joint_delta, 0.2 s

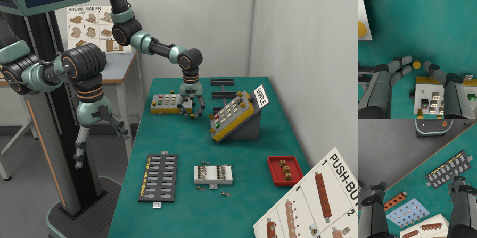R joints 14 -7 100 -7 -114 -91, 477 -204 202, 0 0 -100, 0 100 0, 126, tips 0 -75 146, 12 74 147, -12 74 147. L joints -2 9 86 9 -84 35, 404 293 25, 0 0 -100, -82 -58 0, 22, tips 0 20 145, 12 -19 146, -12 -19 146. Torso joints 889. Base. Camera 1031 -570 679, -53 66 -54, 79 61 -4

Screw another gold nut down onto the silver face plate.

L501499494499506499501t500500500i500500500m500500500 B500500500
